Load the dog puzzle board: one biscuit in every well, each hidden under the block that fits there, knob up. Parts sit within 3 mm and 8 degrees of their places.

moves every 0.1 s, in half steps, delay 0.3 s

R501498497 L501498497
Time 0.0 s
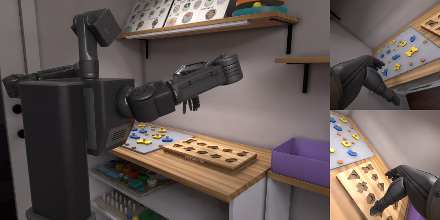C511 R528558560500600500547500588081t513490603i518589604m503590605r489590602l476588586e554507472 L407553597500600500453500412080t513510603i518411604m503410605r489410602l476412586e330524542

hold
Li501500500r500509501l500502501
Lm501500500r500536496l502520506
Li502500500m502500500r502554473l505545497
Lr502546457l506552474
Lr502522461l504535460
Lr501504479
Ll500501486
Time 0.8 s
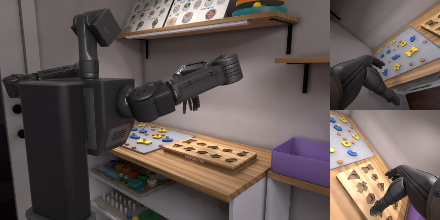C511 R529558560500600500547500588081t513490603i518589604m503590605r489590602l476588586e554507472 L407553597500600500453500412080t513510603i519411604m504410605r489444598l478432591e330524542

Lr500500498l501500498
R501494497 L501494497r500500496l500500498
R501480497e499482503 L501480497r500499497e501480502
R501460497e499464503 L501460497r500500498e501460502
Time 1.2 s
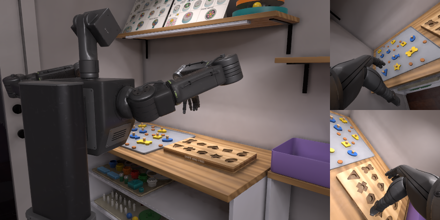C511 R529558560500600500547500588081t513490603i518589604m503590605r489590602l476588586e554507472 L407553597500600500453500412080t513511603i520411604m505410605r492467559l482468552e330524542

R501444497e498446501 L499442496e501444502
R499436496e498444501 L499434496e501440502
R499438496e498444501 L499436496e501442502
R501446497e499448503 L499446498e501444502
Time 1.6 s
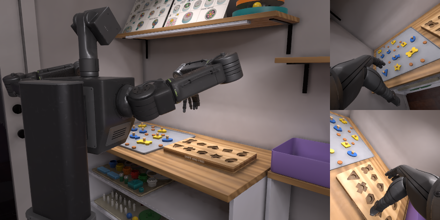C511 R529555560500600500547500588081t513490603i518589604m503590605r489590602l476588586e554504472 L407550597500600500453500412080t513511603i520411604m505410605r492466556l482468551e330522542

R501464497e501458504 L499464498e500454500
hold
hold
hold
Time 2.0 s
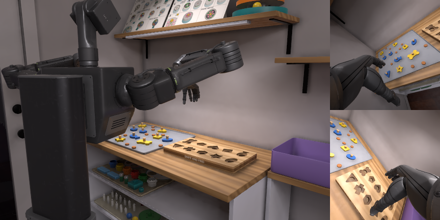C511 R528545560500600500547500588081t513490603i518589604m503590605r489590602l476588586e554495472 L407540597500600500453500412080t513511603i520411604m505410605r492467556l482468551e330513542

hold
B501499498
B508494489
B519485473
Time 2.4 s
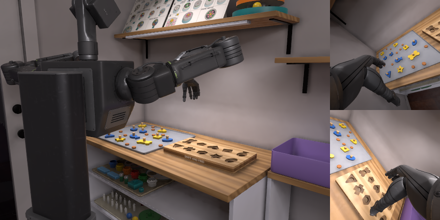C511 R528543560500600500547500588081t513490603i518589604m503590605r489590602l476588586e554492472 L407538597500600500453500412080t513511603i520411604m505410605r492467556l482468551e330510542

B531474455
B539466443
B543463437
B542464438
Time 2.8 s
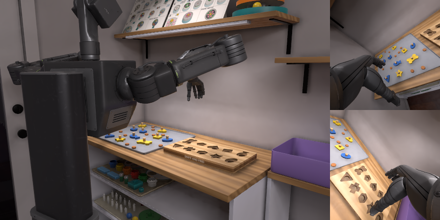C511 R537542556501600500551500586081t513490603i518589604m503590605r489590602l476588586e558492469 L418538600501600500449500414080t513511603i520411604m505410605r492467556l482468551e337509547

B537468445
B528476459
B515487477
hold
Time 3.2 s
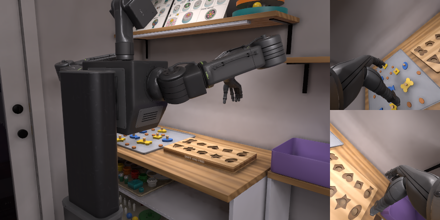C511 R580544544499600499566501575081t513490603i518589604m503590605r489590602l476588586e580492454 L470538608499600499434499425080t513511603i520411604m505410605r492467556l482468551e376509570

L486500501
hold
hold
hold
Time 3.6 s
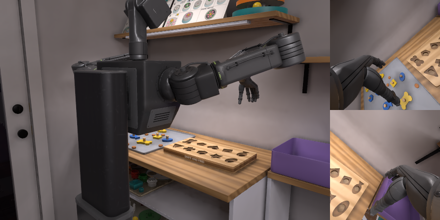C511 R590543537500600500570500571081t513490603i518589604m503590605r489590602l476588586e589492445 L484538607500600500430500429080t513511603i520411604m505410605r492467556l482468551e394511577

hold
hold
hold
hold
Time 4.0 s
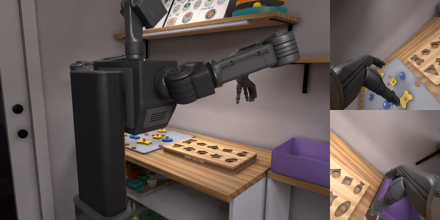C511 R589543538500600499570500571081t513490603i518589604m503590605r489590602l476588586e588492446 L483538608500600500430500429080t513511603i520411604m505410605r492467556l482468551e394509577

hold
hold
hold
hold
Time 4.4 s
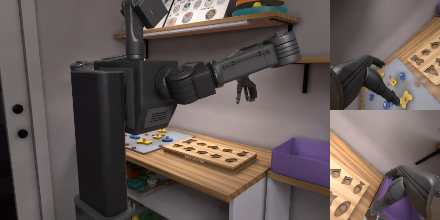C511 R589543537500600500570500571081t513490603i518589604m503590605r489590602l476588586e588492446 L483538608500600500430500429080t513511603i520411604m505410605r492467556l482468551e394510577

R503504481500504500500 L501516496t500495501i500508501m500506500
R507508464500508500500 L503538497500502500500t500489501i500514501m500511500
R514518439500514500500 L508570496t500489501i500514501m500512500
R521526416502518501500 L513596497500504500500t500487500i500511500m500512500e505522507
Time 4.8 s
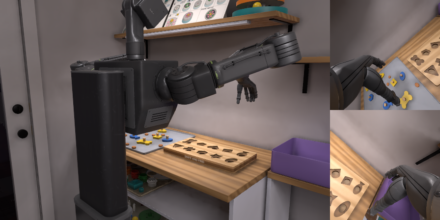C511 R589543538500600500570500571081t513490603i518589604m503590605r489590602l476588586e588492446 L483538608500600500430500429080t513511603i520411604m505411605r492467556l482468551e394510577

R528536391500524500500 L518626497500504500500t500488500i500511500m500512500
R534542372500528500500e496536392 L520650498501506498500t500488500i500510500m500512500
R538546357500532500500 L523666498501506498500t500495500i500501500m500502500
R539550350500534500500 L523676498501508498500t501485498i500506499m500506499r500500498l501499498
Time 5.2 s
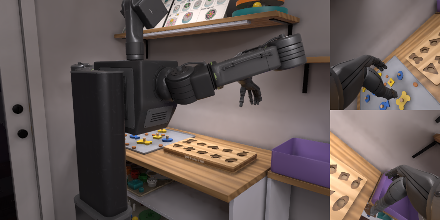C511 R592546528500600500575500566081t513490603i518589604m503590605r489590602l476588586e589494439 L485550608500600499429499430058t513497605i520428606m505425605r492467556l482468551e394512577

R540554346500536500500 L521676497t500497500i500502500m500504500r500500499l501500500
R538554344499536502500 L521666497500506500500t500498500m500502500
R539552350497534500500 L518644497500506500500t500488498i499508499m500508499r500499499l500500499
R534548359497532500500 L515622497t500501500i501500500m500501500r500500501l499500500
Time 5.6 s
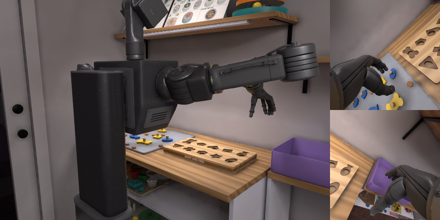C511 R598554506500600501586499551081t513490603i518589604m503590605r489590602l476588586e588502420 L489576609500600500427500432037t513484604i520435605m505433605r492467555l482467550e398513580

R528540378497528500500 L510592498501504498500i500499500
R523534397497524500500e461538447 L504564498r500500501l500500501e516552506
R517524423500518500500e454532452 L501536498
R513518443500512500500e464524465
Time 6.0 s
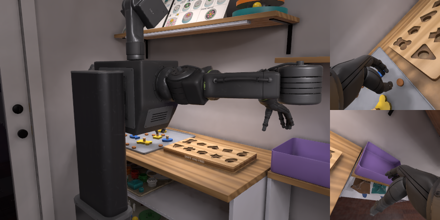C511 R604562482500600501594500534081t513490603i518589604m503590605r489590602l476588586e579514399 L492600608499600500425499434027t513479604i520439605m505438605r492466555l482467549e409515587

R507508467
hold
hold
R500500497
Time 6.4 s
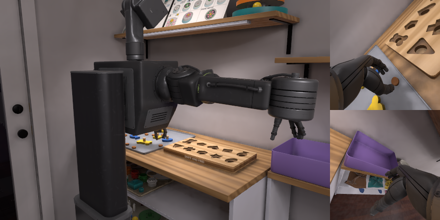C511 R607567470500600501597500525081t513490603i518589604m503590605r489590602l476588586e571521389 L492606608500600500424500435035t513484604i520437605m505437605r492466556l482467550e411522587

R498500499 L498500499
hold
hold
hold
R497498497 L497498497
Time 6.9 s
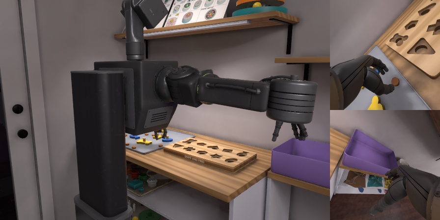C511 R608567469500600500597500524081t513490603i518589604m503590605r489590602l476588586e569522388 L492606608500600500424500435035t513484604i520437605m505437605r492466556l482467550e411522587

hold
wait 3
L500516500
L499534502
L499550502
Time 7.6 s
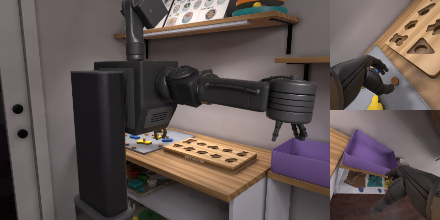C511 R607567468500600500597500524081t513490603i518589604m503590605r489590602l476588586e569522387 L492606608500600500424500435035t513484604i520437605m505437605r492466556l482467550e411522587

L499554502t500497500i500503500m500503500
L498546499t500495500i500505500m500505500
L498534499
L498518499t500496500i500505500m500505500
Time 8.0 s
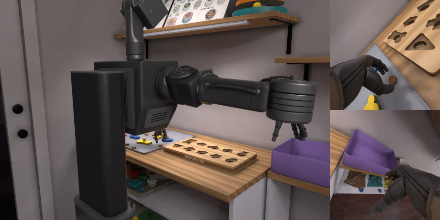C511 R607567468500600500597500524081t513490603i518589604m503590605r489590602l476588586e569522387 L492612609500600500424500435035t513484604i520437605m505437605r492466556l482467550e412524588

L498508499t500497500i500505500m500505500
Lt500497500
Lt499500500i500501500m500501500
Lt500495499i500502499m500502499r500500499l500500499
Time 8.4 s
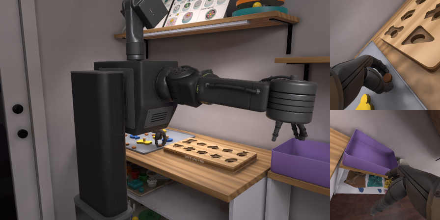C511 R607567468500600500597500524081t513490603i518589604m503590605r489590602l476588586e569522387 L492617609500600500424500435024t513479604i520442605m505442605r492466556l482467550e415527588

R497498500 Lt500491498i500504499m500504499r500500497l501500498
Lt501489497i499505498m500505498
Ll501500498
L498500499t501489498i499506499m500506498r500500498l501500498
L498496499r500500498
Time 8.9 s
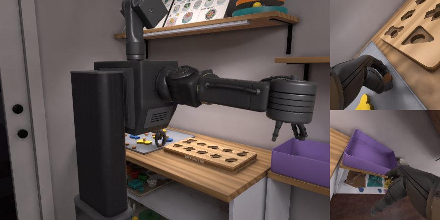C511 R607567468500600500597500524081t513490603i518589604m503590605r489590602l476588586e569522387 L492617608500600500424500435020t513478604i520445605m505445605r492466554l482467549e415527588

L498486499r500500498l500500498
L498470499
L508450491500502500500t500493498i500503499m500503499r500500498l500500498e494474501
L522432477500504500500t500494498r500500498
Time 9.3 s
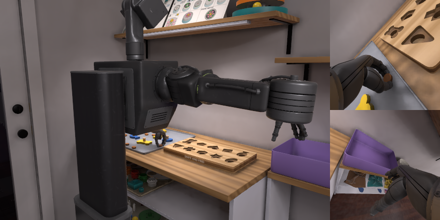C511 R607567468500600500597500524081t513490603i518589604m503590605r489590602l476588586e569522387 L492617608500600500424500435019t513477604i520445605m505445605r492466552l483467547e415527588

L550432453500508500500i500502499r500499498l500499499
L577450426500512500500i499503499
L603470404500514500500t501490498i499504499m500505498l500499499e589502524
L619488388500516500500t501489497i499505499r499499499e616510526
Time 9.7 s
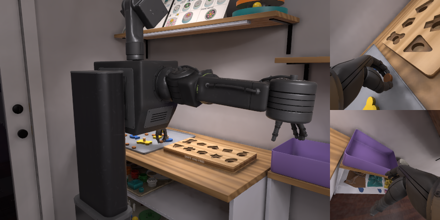C511 R607567469500600500597500524081t513490603i518589604m503590605r489590602l476588586e569522387 L494609607500600500423500436020t513478604i520445605m505445605r492467549l482467545e414524588

L628494380500518500500t501488497i499506499m500506498l500499499e636514522
L631498377500520500500e646518512
L632498376498520499500r500499499l500499499e651522500
L632498376498520499500m499506498e654524487
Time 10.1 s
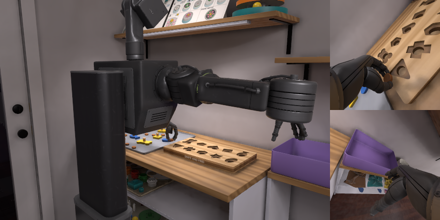C511 R607567469500600500597500524081t513490603i518589604m503590605r489590602l476588586e569521387 L511604592500600500419500442019t513477604i520445605m506445605r492465548l482466544e424523591

L632498376500520497500e655524473
L630500374501520498500t501490497e653524460
L632498376500520497500e651520446
L629500376498520499500e646520434
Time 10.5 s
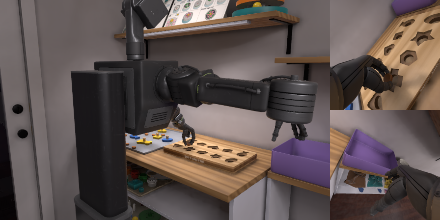C511 R607567468500600500597500524081t513490603i518589604m503590605r489590602l476588586e569522387 L533604572499600500413499451019t513477604i520445605m505445605r491464547l482465543e449526592

L627498379498518499500i500505499e635518425
L620498387498518499500m500505498e622518419
L607498399501516498500t500489497e603516419
L590500416500514497500i499505498e587514424
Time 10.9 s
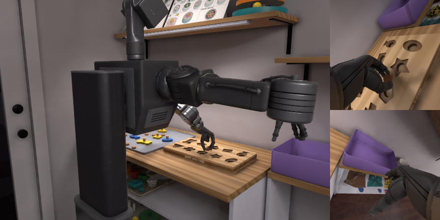C511 R608567468500600500597500524081t513490603i518589604m503590605r489590602l476588586e569521387 L555605552499600500408499461019t513477604i520446605m505445605r491464547l482465543e473530585

L564508439500510497500t500490498
L537520465
L516530487
L504532498t501488497
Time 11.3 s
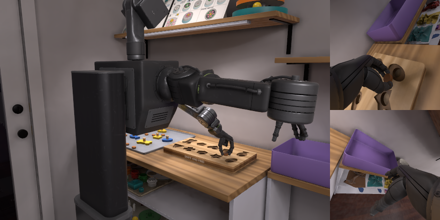C511 R608567468500600500597500524081t513490603i518589604m503590605r489590602l476588586e569522387 L572605535499600500405499470019t513477604i520446605m505445605r491464547l482465543e492532572

L499528502
L499522502
L497514500
hold
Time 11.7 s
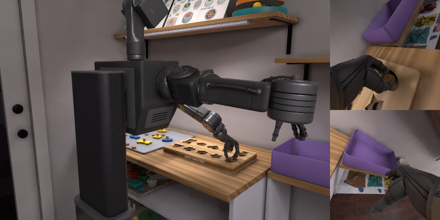C511 R607567468500600500597500524081t513490603i518589604m503590605r489590602l476588586e569521387 L576609532500600500404500471019t513477604i520446605m505445605r491464547l482465543e496535567

hold
hold
hold
hold
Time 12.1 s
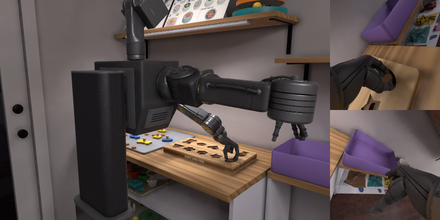C511 R607567468500600500597500524081t513490603i518589604m503590605r489590602l476588586e569522387 L576612532500600500404500471019t513477604i520446605m505445605r491464547l482465543e496538566

hold
L496498502
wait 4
L499498502
L502498504t501491498i499504499m500504499
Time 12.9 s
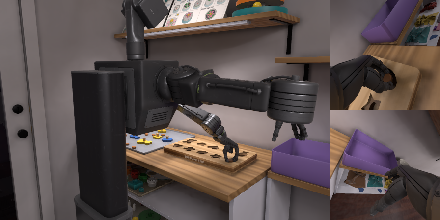C511 R607567468500600500597500524081t513490603i518589604m503590605r489590602l476588586e569522387 L576612533500600500404500471019t513477604i520446605m505445605r491464547l482465543e496538566

Lt500497500i500501500m500501500
Lt500501500i500499500m500499500
Lt500501500i500499500m500499500
Lt500502500i500498500m500498500
Lt500502500i500497500m500497500
Li500498500
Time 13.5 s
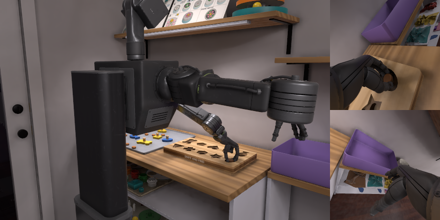C511 R607567468500600500597500524081t513490603i518589604m503590605r489590602l476588586e569522387 L576612533500600500404500471021t513478605i520445605m505445605r491464547l482465543e496538566

Li500498500r500500501l500501502
L497494500t500502500i500498500m500498500r500503503l500501503
L497480500t500504500i500495500m500495500r500502505l500502505
L493464505i500495500r500501503l500501503
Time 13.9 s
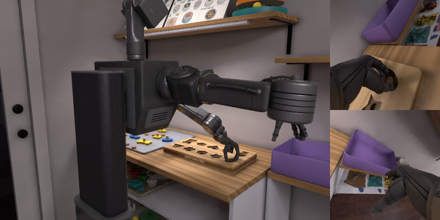C511 R607567468500600500597500524081t513490603i518589604m503590605r489590602l476588586e569522387 L576612533500600500404500471026t513480604i520442605m505442605r491464547l482465543e496538566

L478456526500496500500t500503500r500500502l500500502
L457460552500490500500r500500502l501500501e464466546
L433472587500484500500r500501502l501500501e439468564
L414484613500480500500r500500502l500500501e419474573
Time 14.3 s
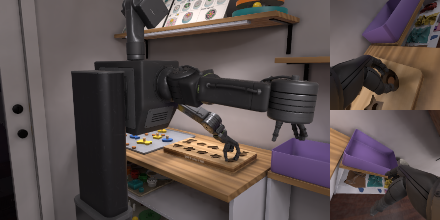C511 R608567468500600500597500524081t513490603i518589604m503590605r489590602l476588586e569522387 L576609534500600500404500471033t513483604i520438605m505438605r492466552l481467547e496536567

L401492631500476500500r500500502l500500501e402482574
L394498641500474500500l500500501e389484571
L390498645500472500500e382486563
L389498647499472502500e379480555
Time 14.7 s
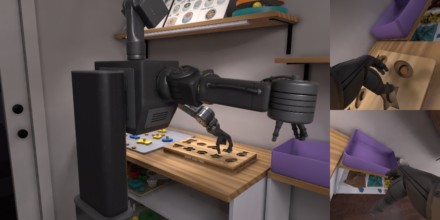C511 R608567468499600501597500524081t513490603i518589604m503590605r489590602l476588586e569521387 L568604545500600500407500464036t513485604i520436605m505436605r492467554l482467548e487531576

L387498648500472503500l500500501e380484544
L387500648500472503500e381484534
L387500648502472501500e383484525
L387500648500472500500e389482517
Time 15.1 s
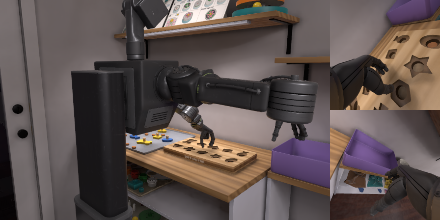C511 R607567468500600500597500524081t513490603i518589604m503590605r489590602l476588586e569522387 L551604568501600500413501451036t513485604i520436605m505436605r492467555l482467549e468529587

L389498647500472500500e396484510
L390498648500472500500e404484503
L390498648500472500500e418486499
L389498649502472501500e426486496
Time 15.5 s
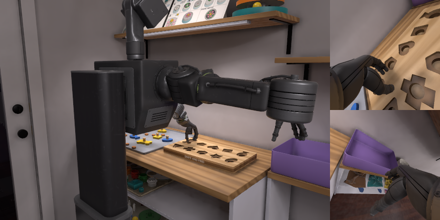C511 R607567468500600500597500524081t513490603i518589604m503590605r489590602l476588586e569521387 L533604593500600500422500438036t513485604i520436605m505436605r492467555l482467550e448526592

L387498648502472501500e440490494
L389498647502472501500e453492494
L389498647501472498500e467494496
L390498645501472498500e483498499
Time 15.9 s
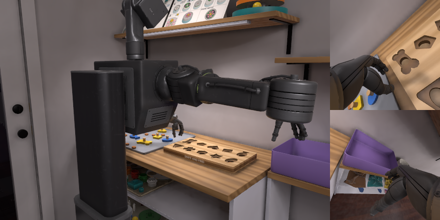C511 R607567468500600500597500524081t513490603i518589604m503590605r489590602l476588586e569521387 L515604617500600499433500426036t513485604i520436605m505436605r492467555l482467550e433523593

L395496639503474500500
L403496630502476501500
L417498613502480501500
L431500593502482501500
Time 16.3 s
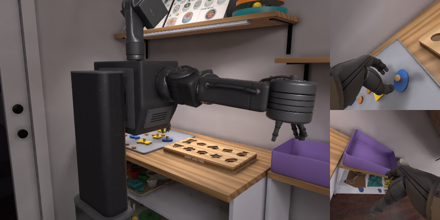C511 R607567468500600500597500524081t513490603i518589604m503590605r489590602l476588586e569522387 L497604641500600499445500417036t513485604i520436605m505436605r492467555l482467550e426522592

L453508563503488500500
L472516537503492500500
L487514515
hold
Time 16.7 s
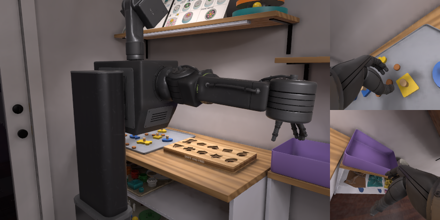C511 R607567469500600500597500524081t513490603i518589604m503590605r489590602l476588586e569522387 L483604661500600499455499410036t513485604i520436605m505436605r492467555l482467550e427524592

L497504500
hold
hold
hold
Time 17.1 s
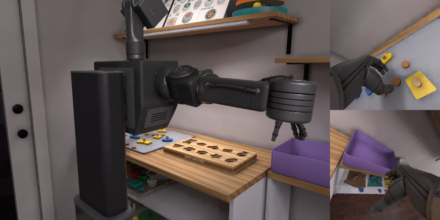C511 R607567469500600500597500524081t513490603i518589604m503590605r489590602l476588586e569522387 L479606666500600500459500409036t513485604i520436605m505436605r492467555l482467550e429526592

L500516497
L500532497
L500548497
L500554497t500497500i500503500m500503500
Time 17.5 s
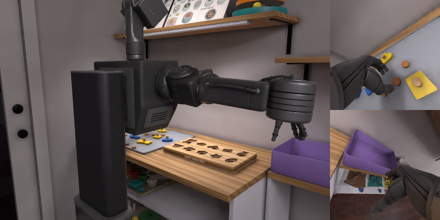C511 R607567469500600500597500524081t513490603i518589604m503590605r489590602l476588586e569522387 L479607666500600501459501409036t513485604i520436605m505436605r492467555l482467550e430527592

L500548497t500495500i500505500m500505500
L500536497500500500500i500505500
Lt500495500i500505500m500505500
L498508499t500496500i500505500m500505500
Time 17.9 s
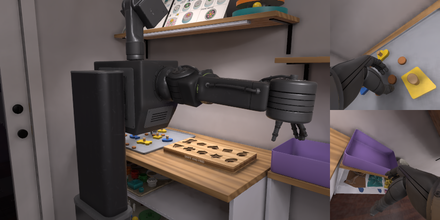C511 R607567469500600500597500524081t513490603i518589604m503590605r489590602l476588586e569522387 L479614666500600500459500409033t513484604i520438605m505438605r492467555l482467550e433531592

Lt500496500
Li500501500m500501500
Lt501492498i499503499m500503499r500499499l501500499
L498504499t501487497i499505499m500504498r500500497l501500498
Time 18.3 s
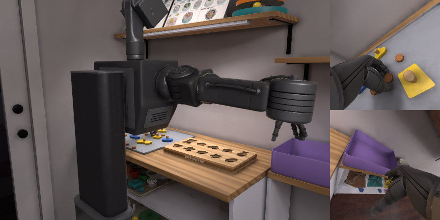C511 R607567468500600500597500524081t513490603i518589604m503590605r489590602l476588586e569521387 L479617666500600500459500409023t513480605i520444605m505444605r492467555l482467550e435534591

Lm500505498
Lt501488497i499507498r500500498l501500498
Lr500500498l500500498
L498500499m500504499r500500498
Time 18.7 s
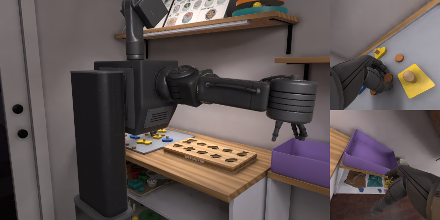C511 R607567468500600500597500524081t513490603i518589604m503590605r489590602l476588586e569521387 L479617666500600500459500409020t512478604i520445605m505446605r492466553l482467549e435534591

L498496499r500500498l500500498
L498486499e499484504
L498468499t501491498i500506499m500503499r500500498l500499498
L506446489500502500500t501493499i500505499m500502499
L522430474500504500500r500499498l500499498
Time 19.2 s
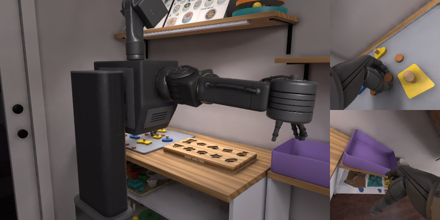C511 R607567468500600500597500524081t513490603i518589604m503590605r489590602l476588586e569521387 L480617666500600500459500409019t512477604i520445605m505447605r492467551l482467546e435534591

L549432447500510500500
L579448420500516500500t501493499i499504499
L604470397500522500500r500498500e503468503
L620486381500526500500t501494499l500500501e520482504
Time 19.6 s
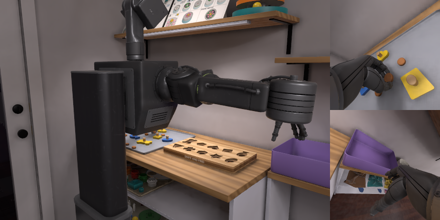C511 R607567469500600500597500524081t513490603i518589604m503590605r489590602l476588586e569522387 L481611665500600500458500409019t512478605i520445605m505446605r492466549l482466544e432528592

L627494372498526499500i499503499m500501500r500499501e537488505
L630498369498526499500t501496499
L631498367498528499500i500502499r500501502l501501501
L631498367498528499500t501497499m500501500l501501502
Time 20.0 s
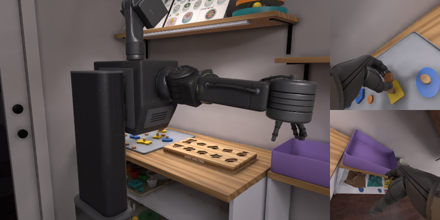C511 R607567469500600500597500524081t513490603i518589604m503590605r489590602l476588586e569521387 L495604650499600501449500414020t512478605i520445605m505446605r492464548l482465544e431522592

L630498369498528499500t500496499i500504500r500501502e587506499
L630500369498528499500t500493498i499505499m500502499l500500501
L630498369500528500500t501491498i499506499m500503499r499500499l500499499
L630500369500526500500r499500498e609512481
